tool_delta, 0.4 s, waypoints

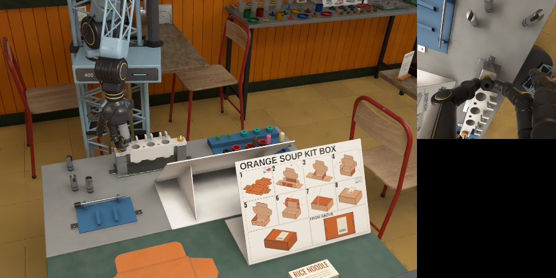R -284 857 1261, 1 100 0, -59 1 81, 22, tips 0 -23 175, 30 98 175, 0 22 178, -30 97 176. Base. Camera 1786, 2 55 83, 100 -3 0

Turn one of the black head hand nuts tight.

R503501500499501478503t500499500i500500500m500502500r500500500 B500500500
